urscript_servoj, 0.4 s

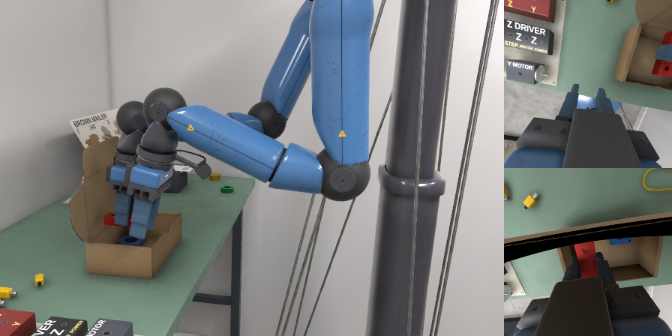R joints -36 20 80 -4 -93 32, 496 65 115, 14 0 -99, 5 -100 0, 31. L joints 2 -13 127 0 -102 0, 388 225 161, 21 1 -98, 2 -100 0, 35. Torso joints 824. Base. Camera 73 984 478, 14 -96 -24, -99 -15 3
servoj([-0.6278, 0.3411, 1.4021, -0.0784, -1.6285, 0.5668]) # right
rq_move(170) # right
servoj([0.0267, -0.2240, 2.2088, -0.0023, -1.7738, -0.0034]) # left
rq_move(161) # left
set_torso([0.824])
set_base([0.000, 0.000, 0.0000])

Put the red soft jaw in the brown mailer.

servoj([-0.6479, 0.3872, 1.0775, -0.0814, -1.3513, 0.6353]) # right
rq_move(255) # right
servoj([0.0282, -0.2246, 2.2089, -0.0010, -1.7732, -0.0045]) # left
set_base([0.000, 0.000, -0.0002])
